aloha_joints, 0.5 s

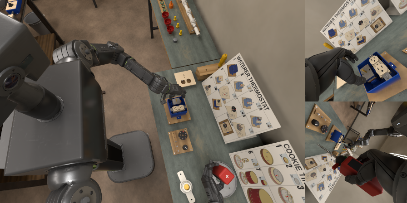R joints 41 72 -66 97 -14 47 -9, 494 -229 291, 79 56 -26, -58 82 0, 36, tips 19 10 104, 17 59 106, 2 57 106, -10 55 102, -24 83 88. L joints 18 44 -52 116 6 -68 63, 454 167 135, 6 -2 -100, -100 -2 -6, 53, tips 12 -6 104, 20 -72 105, 5 -72 105, -8 -33 55, -18 -32 50. Torso joints 939. Base. Camera 286 -184 953, 3 40 -92, 98 -20 -6
[0.307, 0.767, -0.902, 2.021, 0.100, -1.178, 1.093, 0.66, 0.012, -0.006, 0.104, 0.020, -0.072, 0.105, 0.005, -0.072, 0.105, -0.008, -0.033, 0.055, -0.018, -0.032, 0.050, 0.708, 1.254, -1.150, 1.696, -0.251, 0.812, -0.151, 0.44, 0.019, 0.010, 0.104, 0.017, 0.059, 0.106, 0.002, 0.057, 0.106, -0.010, 0.055, 0.102, -0.024, 0.083, 0.088, 0.939, 0.000, 0.000, 0.000]

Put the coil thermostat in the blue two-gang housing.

[0.308, 0.769, -0.900, 2.028, 0.105, -1.185, 1.092, 0.90, 0.012, 0.006, 0.105, 0.018, -0.085, 0.105, 0.004, -0.084, 0.106, -0.010, -0.045, 0.087, -0.018, -0.035, 0.072, 0.709, 1.256, -1.150, 1.699, -0.252, 0.811, -0.149, 0.26, 0.015, 0.038, 0.098, 0.017, 0.045, 0.102, 0.003, 0.048, 0.103, -0.011, 0.052, 0.101, -0.024, 0.083, 0.088, 0.939, 0.000, 0.000, 0.000]
